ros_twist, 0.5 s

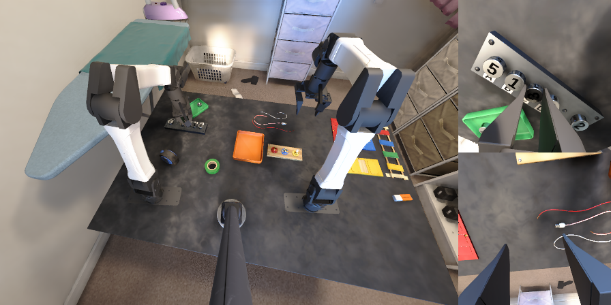R 399 -296 867, 1 1 -100, 3 100 1, 75. L 393 223 772, 9 -5 -99, -32 94 -7, 24. Camera -94 3 1368, 50 3 -87, 5 -100 0

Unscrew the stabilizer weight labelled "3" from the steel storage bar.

right_twist: {linear: {x: 0.000, y: 0.000, z: 0.000}, angular: {x: 0.00, y: 0.00, z: 0.00}}
right_gripper: {position: 0.075}
left_twist: {linear: {x: 0.016, y: -0.001, z: 0.021}, angular: {x: 0.22, y: 0.21, z: -0.82}}
left_gripper: {position: 0.041}
